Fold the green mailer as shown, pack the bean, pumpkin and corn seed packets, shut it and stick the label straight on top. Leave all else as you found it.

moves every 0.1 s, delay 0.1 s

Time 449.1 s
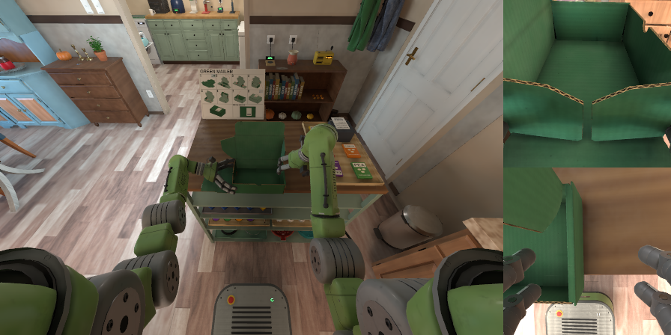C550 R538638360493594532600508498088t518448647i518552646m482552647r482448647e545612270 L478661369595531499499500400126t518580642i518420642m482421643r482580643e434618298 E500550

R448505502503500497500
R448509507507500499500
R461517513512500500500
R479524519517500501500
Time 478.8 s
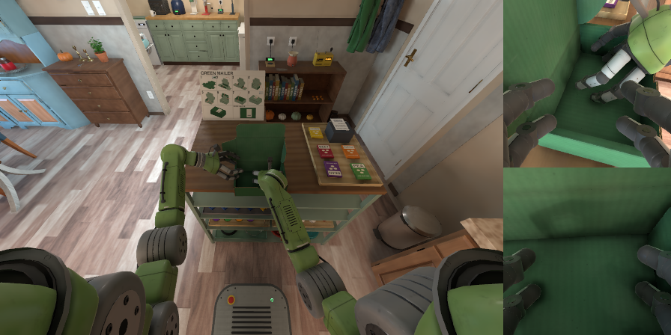C550 R515664372501574568600500498087t518448647i518552646m482553647r482447646e540632258 L481641367585550517519501402056t518536646i518464647m482464647r482536646e441615281 E500550

Rr500507501 L507509499499511500500
Rm500496501
hold
hold
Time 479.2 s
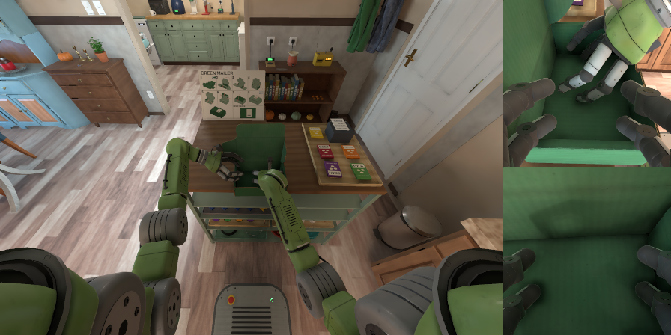C550 R515664372501574568600500498087t518448647i518552646m482553647r482447646e540632258 L483644366587549501501500400056t518536646i518464647m482464647r482536646e440611289 E500550

L501508500
Rm500495501 L502516501
L502518501
Rr500508501 L501513501
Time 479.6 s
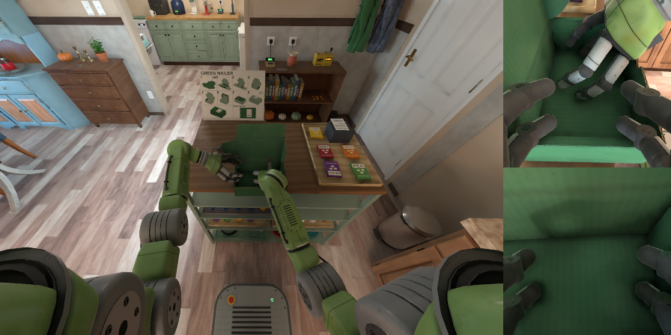C550 R515664372501574568600500498087t518448647i518552646m482553647r482447646e540632258 L483647366587550501502500400056t518536646i518464647m482464647r482536646e440612290 E500550

L500514499
L500514499m500499500
Rm500495500 L498507499
L497497499r500498501
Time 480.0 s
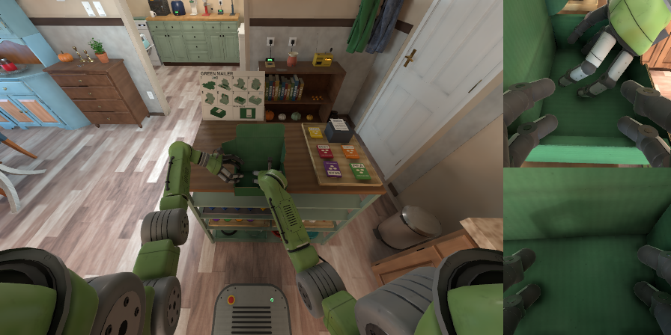C550 R515664372501573568600500499087t518448647i518552646m482552647r482447647e540632259 L483648368587550502502501400056t518536646i518464647m482465647r482537646e440613291 E500550

Rr500509501 L496489500
L496482501
Rm500495501 L498485500
hold
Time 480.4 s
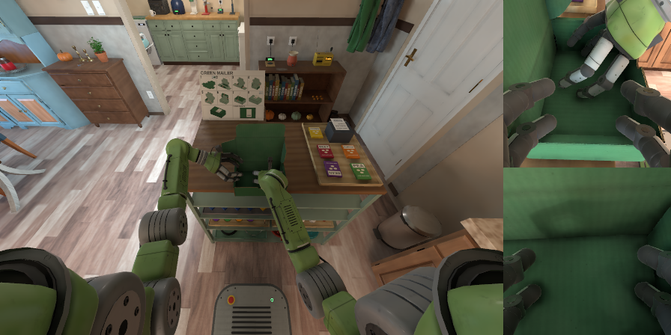C550 R515664372500574568600500499088t518448647i518552646m482553646r482448646e540632258 L482644366587550502502500400056t518536646i518464647m482464647r482535647e440611289 E500550

Lr500501500
Rm500494502
L498499501499500500500t500497500i500503500m500503500r500497500
Rm500493502 L483494501497499499500t500495500i500505500m500505500r500494500
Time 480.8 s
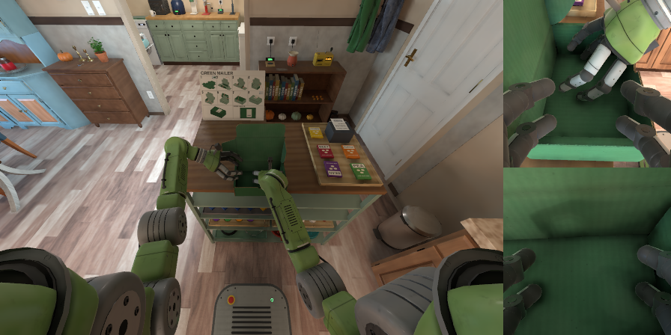C550 R515664372501574568600500499088t518448647i518552646m482553646r482448646e540632258 L481642366587550502502500400056t518536646i518464647m482464647r482536647e440610289 E500550

L468489501494498497500i500505500m500505500
L468488502488495495500t500495500i500506500m500505500r500494500
L478488503481493493500t500495500i500506500m500505500r500494500e486488511
Rm500493501e501502498 L487489503477491491500t500495500i500506500m500505500r500494500e489496510
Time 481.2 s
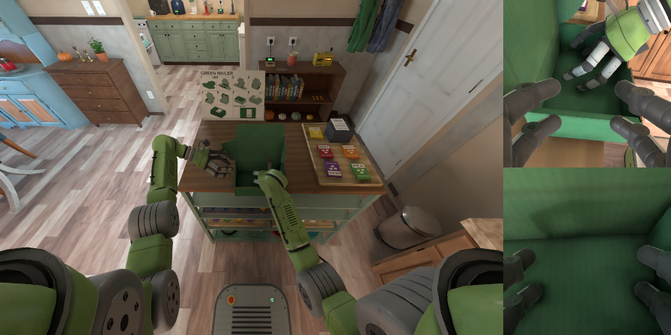C550 R515664372501574568600500499088t518448647i518552646m482553647r482448647e540632258 L471638367589545500506488401045t518530647i518470647m482469647r482529647e435606292 E500550

Re501501498 L491489504476490490500t500495500i500506500m500505500r500494500e491502508
Rm500492501e501500498 L494490504476490489500t500495500i500506500m500505500r500494500e492505505
L495490504476490489500t500495500i500506500m500505500r500494500e493502504
Re501500498 L495490503475490490500t500495500i500506500m500505500r500494500e494504501
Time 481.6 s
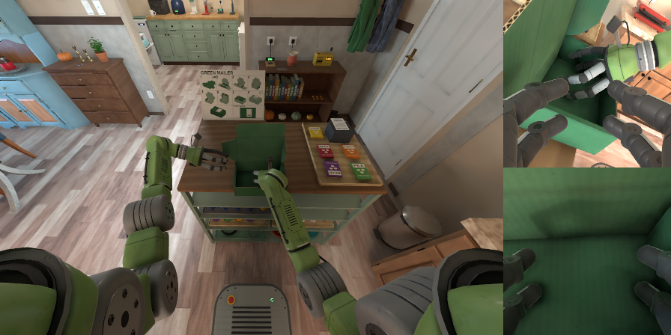C550 R515663372501574568600500499088t518448647i518552646m482553647r482448647e540631258 L467633368595532500515454413031t518524646i518477647m482475647r482522647e431606295 E500550

L495490503475490490500t500495500i500506500m500505500r500494500e495505499
Re501501499 L495490503476490490500t500495500i500506500m500505500r500494500e496508497
L495490503476490489500t500495500i500506499m500505499r500494499e497506495
Rm500492500 L495490503476490489500t500495500i500506499m500505499r500494499e498503494
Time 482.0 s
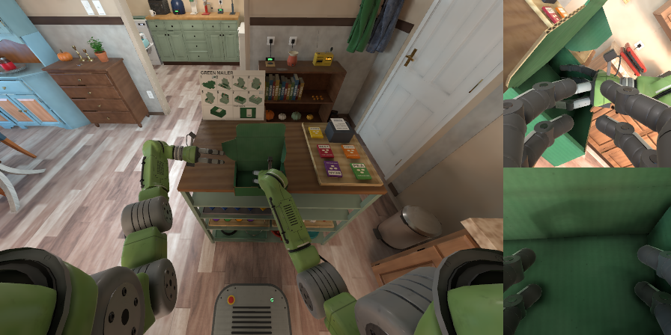C550 R515663372501574568600500499088t518448647i518552646m482553647r482448647e540630258 L464628370598519505517425436018t518518646i518484647m482481647r482515647e429607295 E500550

Rm500491500 L496489504476490489500t500495500i500506500m500505500r500494500e499502492
L497489504475491490500t500495500r500495500e500506491
Rm500491501 L497488505475491490500t500495500i500505500m500504500r500495500e501507491
L498487507476492490500t500495500i500505500m500505500r500494500
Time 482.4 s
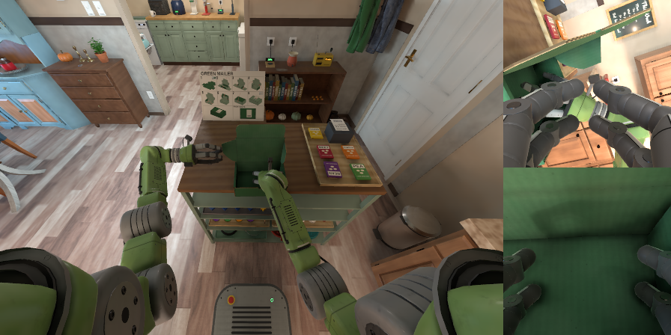C550 R515664372501574568600500499088t518448647i518552646m482553646r482448646e540630258 L462624371599507514511406469006t518511646i518490647m482486647r482509647e428610292 E500550

L501483510478494491500t500495500i500506500m500505500
L508479517482500493500t500495500i500504500m500505500
Re500501499 L515475524486506496500m500505500e499485531
L519473530491510498500m500505500
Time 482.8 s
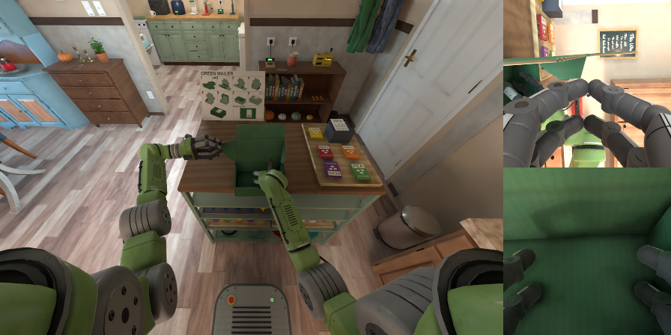C550 R516664372501574568600500499088t518448647i518552646m482553646r482448647e540630258 L464616377599500517501400497000t518507647i518493648m482490647r482505647e428608293 E500550

Rm500490501 L521474531495512499500i500504498m500502499r500498499
L519477525499510500500t500495498i500508497m500505498r500494497
L511488513500505501500m500505497
Li500508497r500494497
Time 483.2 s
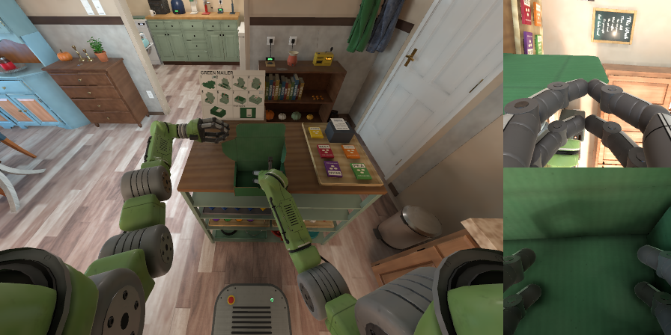C550 R515663371501574567600500499088t518448647i518552646m482553646r482448646e540629257 L471606386600499502499400504000t518506647i518494647m482492647r482505647e428594311 E500550

hold
Rm500490502r500509502 Lm500505498
hold
L503501500i500507497
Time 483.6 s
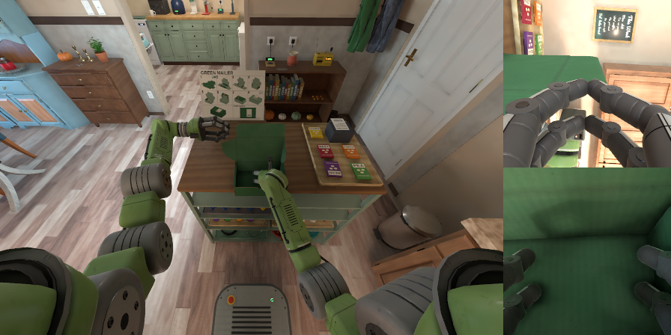C550 R516663372501574568600500499088t518448647i518552646m482552647r482448647e540629258 L471605387600500502500400504000t518506647i518494648m482492646r482504647e428593313 E500550

Rr500510501e500502499 L513501501t500496498e506510498
Rm500490501e500501499 L524500501i500506497e512519496
Re500500499 L529500501502500500500e514519496
L525500500505500500500
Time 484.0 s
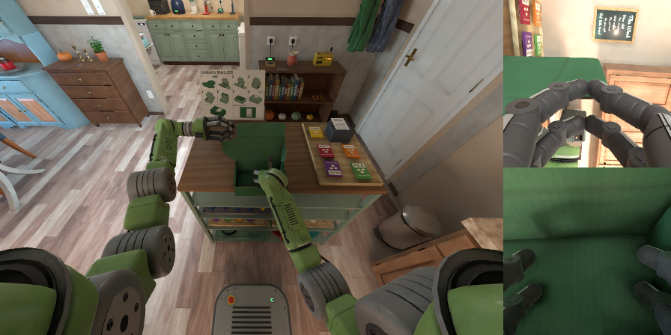C550 R516663372501574568600500499088t518448647i518552646m482553647r482448647e541628258 L477605387600500502500400504000t518506647i518494647m482492646r482504647e431596312 E500550

Rr500509500 L516500500514500500500m500504498r500495498
L507500501524500500500t500497498
L502501501531500500500
L500500500532500501500i500505497
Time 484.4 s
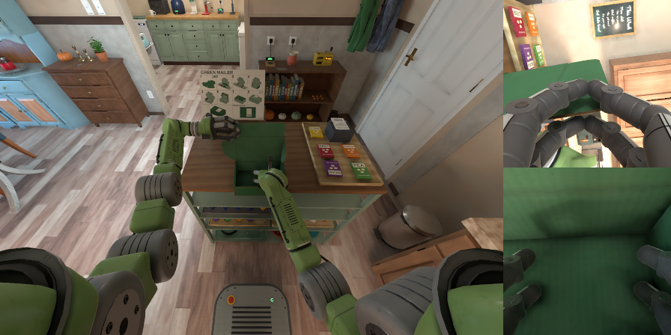C550 R515663372501574568600500499088t518448647i518552646m482552647r482448647e540627258 L482605387600500501500402479000t518507647i518494647m482492646r482504647e434600311 E500550

Rm500490500r500510501 L500501497532500501500
L501501494532500501500
L502502492532500500500t500486492i500521488m500520489r500480488
Rm500489501 L502502491532500500500t499474483i500537473m500535475r500464473
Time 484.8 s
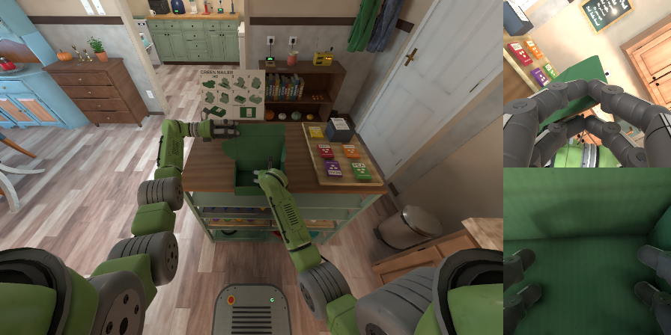C550 R515663372501574568600500499088t518448647i518552646m482553646r482448646e540627258 L482605385600500502501421439000t519506646i518494647m482492646r482504647e434604309 E500550

L502503491532500500500t499467475i500545460m500543463r500456460
L502504491533500500500t499468477i500545462m500542465r500456461
L503505491533501501500
Rm500488501 L504507491533501501500m500541467
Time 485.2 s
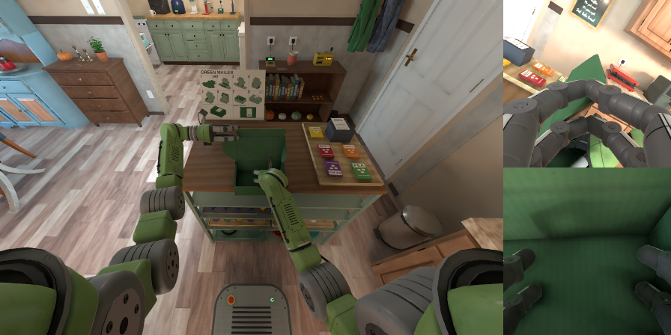C550 R516663372501574568600500498088t518448647i518552646m482553646r482448647e541627258 L482606382600500502502456410000t520503645i518495646m482496644r482504646e435610306 E500550

L504508492533501500500t498469478i500546461r500455461
L504509493533501500500
Rm500487501 L504509494532501501500
Rr500508501 L504510495532500501500
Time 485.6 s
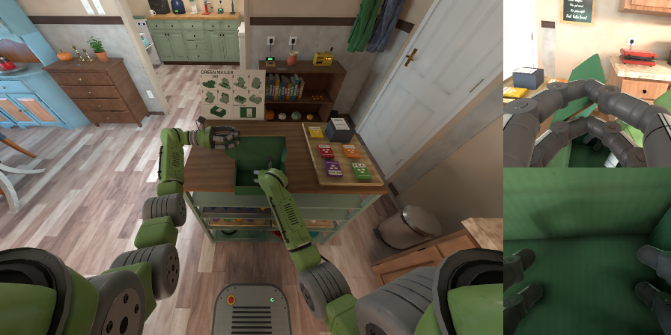C550 R516663372501574568600500498088t518448647i518552646m482553646r482449647e541627258 L482609378600500502502499400000t520503645i518494646m482496644r482504646e435615302 E500550

L504510496533500501500t499469478
L503511497533501501500
L503511498533501501500
Rm500488501 L504511500533500501500
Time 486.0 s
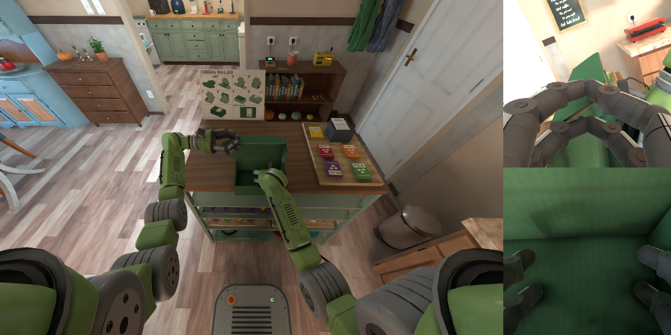C550 R516663372501573568600500498088t518448647i518552646m482552646r482449647e541627258 L482614377600500502502543410000t520503645i518494646m482496644r482504646e435618300 E500550

L504511501532500501500
Rr500507501 L504510502532501501500
L504510503533501501500
L504510504531500501500
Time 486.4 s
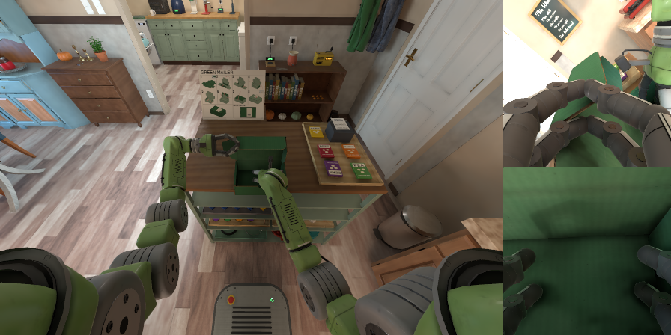C550 R516663372501573568600500498088t518448647i518552646m482552646r482449647e541627257 L482618377600500502501578438000t520503645i518494646m482496644r482504646e435620300 E500550

L504506503521500501500
hold
hold
hold
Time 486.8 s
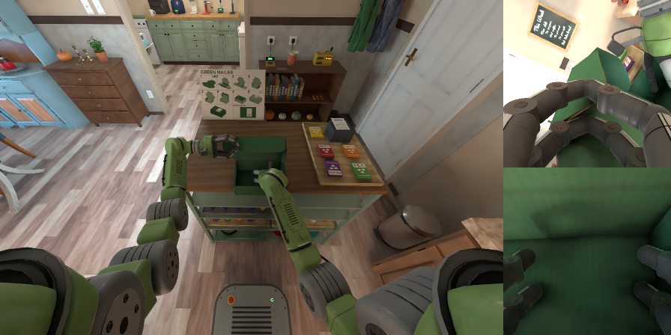C550 R516663372501573568600500498088t518448647i518552646m482552646r482449647e541627257 L482621378600500502501591458000t520503645i518494646m482496644r482504646e435620301 E500550

Rr500506500 L504495499487500500500
L504491498473500500500
Rm500488502 L504488497465501500500
L503488497464501499500
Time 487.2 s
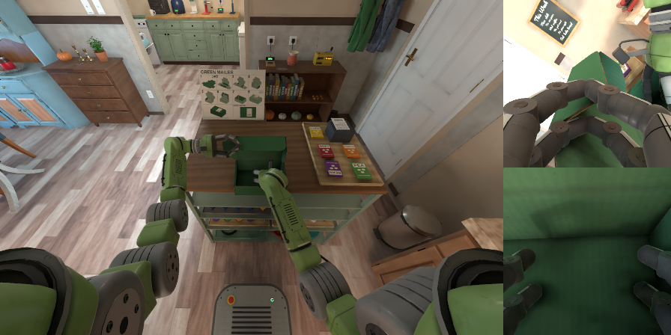C550 R516663372501573568600500498088t518448647i518552646m482552646r482449646e541627257 L482618377600500502501579438000t520503645i518494646m482496644r482504646e435620300 E500550

L504488498464500499500
L504489500464500499500
Rm500489501 L503490502464501499500m500541466
Rr500505501 L503491503463501499500
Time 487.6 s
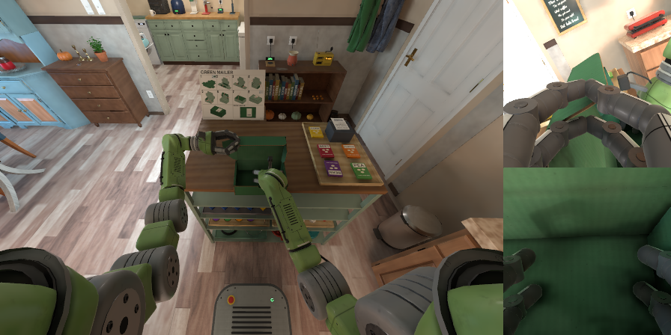C550 R516663372502573568600499498088t518448647i518552646m482551647r482449646e540627258 L482614377600500502502540408000t519503645i518494646m482495644r482504646e435619300 E500550

L503491502463501500500
L502492502464500500500
L501494502464500499500
Rm500491500 L499497502465500499500
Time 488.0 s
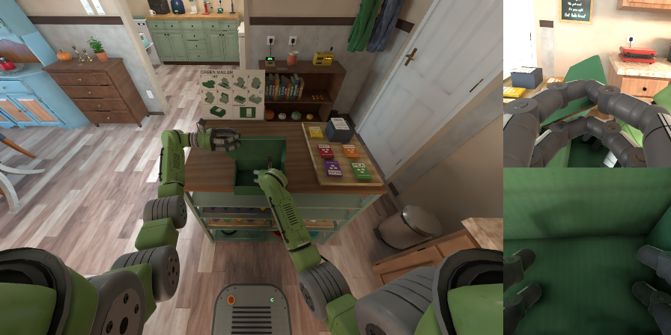C550 R515663372502574568600500498088t518448647i518552646m482551647r482448646e540627258 L482610377600500502502489401000t519503645i518494646m482495644r482504646e435616301 E500550

L492498501470500499500
L482499500476499500500
L468502499480498499500
Rm500492501 L459506498482495498500
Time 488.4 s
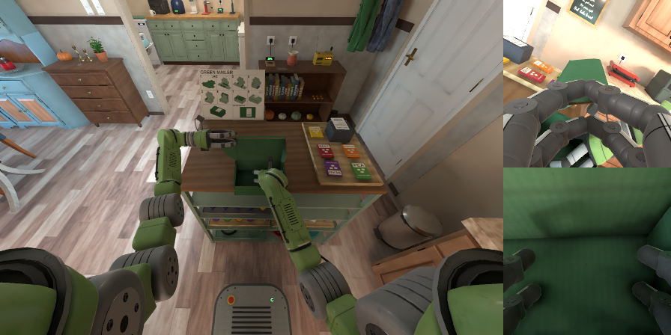C550 R515663372501574568600500498088t518448647i518552646m482551646r482448646e540627257 L477610378600500502502451413000t519503645i518494646m482495644r482504646e433614302 E500550

L460512496481491498500t499471480i500544465m500538470r500458465
L468517495478488497500t499477485i500537474m500531478r500465474
Rm500492501 L476519496476487496500t499483490i500529482m500523485r500473482
L481519499476488494500t500490494i500520489m500514492r500482489
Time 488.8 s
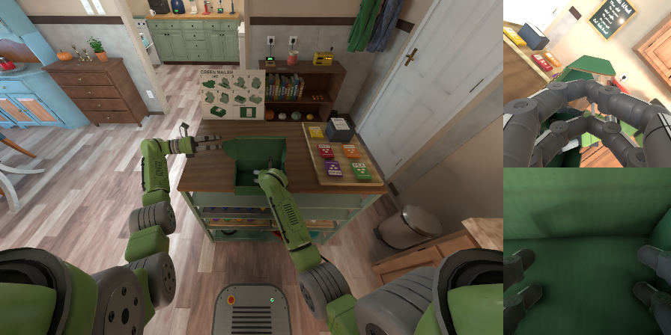C550 R516663372501574568600500498088t518448647i518552646m482551646r482449646e541627257 L462615377599499516510428432000t519503645i518494646m482495644r482504646e428616296 E500550

Rm500492501r500505501 L485520504476491492500t500497497i500510495m500505497r500492495
L490521508475493490500t500501499i500503499m500499500r500499499
L492521511475494488500i500502499r500499499
L494521511476495487500t500499499
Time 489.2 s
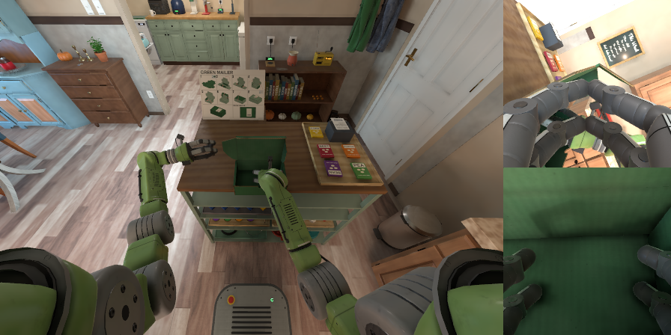C550 R516663372501573568600500498088t518448647i518552646m482551646r482449647e540627258 L456623379595495529507408462000t519507645i518495646m482492645r482505646e427620290 E500550

L495521512476495487500
Rm500493501 L496519511477495488500t500505501i500497501m500494501r500504501
Rr500504501 L498513507485497493500t500503501m500497501r500503501
Li500498501m500499501r500502501
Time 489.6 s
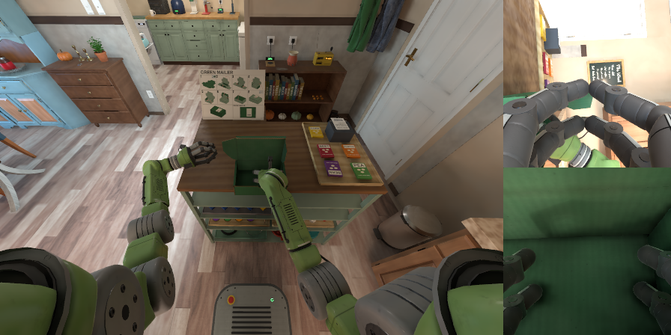C550 R516663372501574568600500498088t518448647i518552646m482551646r482449647e540627258 L454631384592489538491401494000t519510646i518493647m482489645r482506646e426621291 E500550

L501500501499499500500m500500501r500499500
Lt500499500i500501500m500501500
Lt500498500i500502500m500502500r500498500
Lt500503500i500500499m500503500r500501500
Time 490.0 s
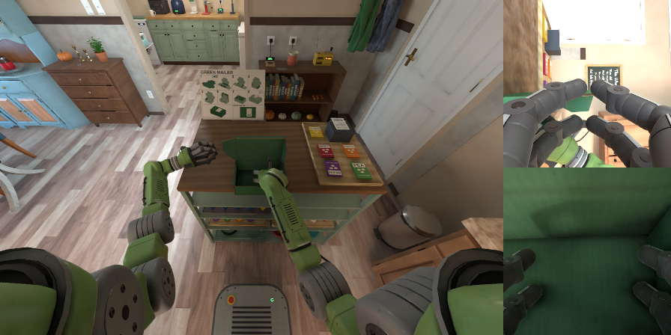C550 R516663372501574568600500498088t518448647i518552646m482551647r482449647e540627258 L453632384591489539490401496002t519510646i518492647m482489646r482507646e426621291 E500550

Lt500503500m500503500
Rm500494501r500503501 L510500502i500499500m500503500
L528500506t500502500m500504500
L537500503500498500500t500501500i500501500m500500499r500499500
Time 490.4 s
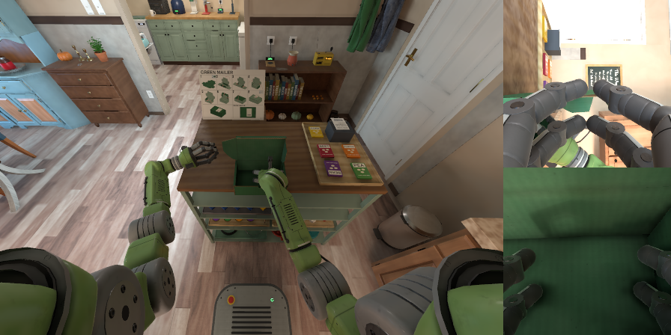C550 R516663372501574568600500498088t518448647i518552646m482552647r482449647e540627258 L456632385592489539490401496005t519513646i518492647m482492646r482508647e427622291 E500550

L535500492500494500500t500487494i500519490m500518490r500480490
L525501479500490500500t500474486i500536475m500534476r500464475
L517501470500488500500t500468479i500541464m500542464r500456462
L514502467500488500500t500471481i500538467m500542466r500458464
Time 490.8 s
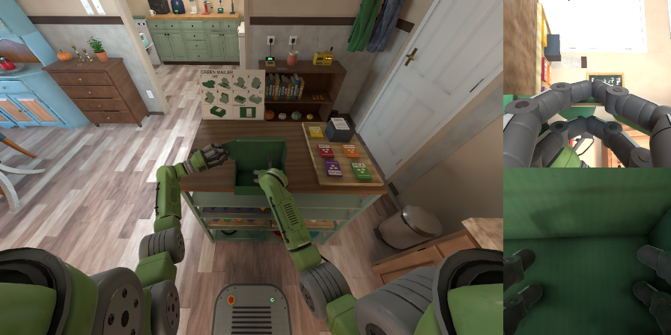C550 R515663372501574568600500498088t518448647i518552646m482551646r482449647e540627257 L468632380587490548491400495000t519508644i518498644m482495645r482505645e435627281 E500550

Rr500502501 L517503467501491499500
L523503473501495499500m500541467
Rm500494501 L529502480
Rr500502500 L532499491500498500500
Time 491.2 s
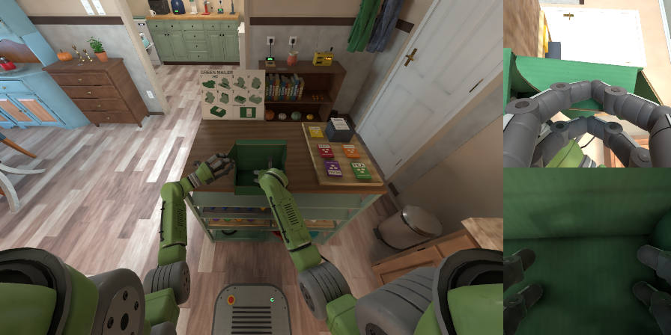C550 R516663372501574568600500498088t518448647i518552646m482551647r482449647e540627258 L475633369581490557492401494000t519507644i518498643m482496644r482505645e442633260 E500550

Rm500495501 L533497502500496500500
L532495512500492500500
L530495519500489499500
L526497524500486500500
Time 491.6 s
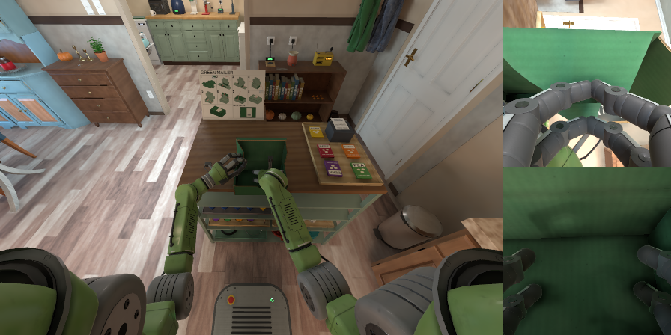C550 R516663372501573568600500498088t518448647i518552646m482551647r482449646e540627258 L488631371576490564492401493000t519507644i518498643m482496644r482505645e446634255 E500550

Rr500501501 L521499526500485500500
Rm500496501 L516501527500485500500i500538468
L512503526500486500500
L508503521500490500500
